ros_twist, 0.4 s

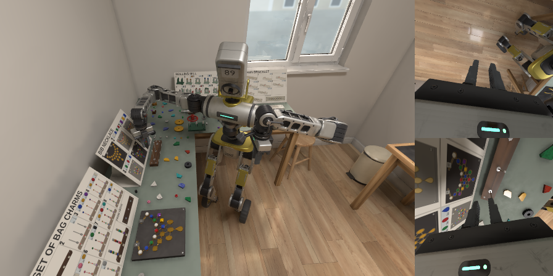R 312 -423 147, 0 0 -100, -87 50 0, 21. L 340 213 316, 0 -1 -100, -87 -49 1, 24. Base. Camera 929 269 877, -70 -33 -63, -42 91 -1

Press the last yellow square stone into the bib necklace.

right_twist: {linear: {x: 0.004, y: 0.002, z: 0.000}, angular: {x: 0.00, y: 0.00, z: 0.00}}
right_gripper: {position: 0.021}
left_twist: {linear: {x: -0.002, y: 0.002, z: 0.000}, angular: {x: 0.00, y: 0.00, z: 0.00}}
left_gripper: {position: 0.024}
cmd_vel: {linear: {x: 0.000, y: 0.000}, angular: {z: -0.098}}
